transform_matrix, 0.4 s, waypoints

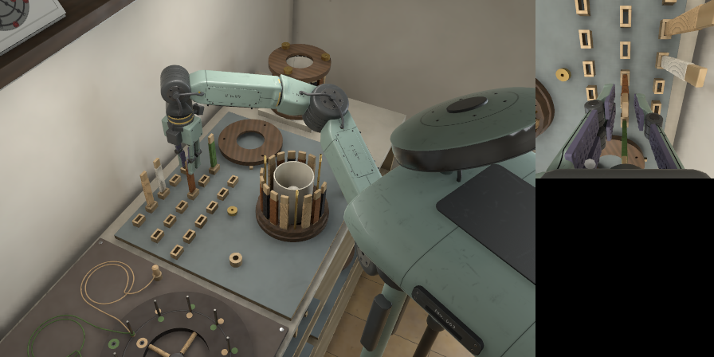R 735 208 1010, 0 0 -100, 90 43 0, 24. Base. Camera -141 603 1916, 56 -42 -72, -60 -80 0
matrix: -0.432 0.902 -0.001 0.735 0.902 0.432 0.001 0.208 0.001 -0.001 -1.000 1.010; gripper: 0.024
base: 0.000 0.000 0.000

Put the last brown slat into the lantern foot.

matrix: -0.433 0.901 -0.001 0.735 0.901 0.433 0.002 0.208 0.002 0.000 -1.000 1.010; gripper: 0.000
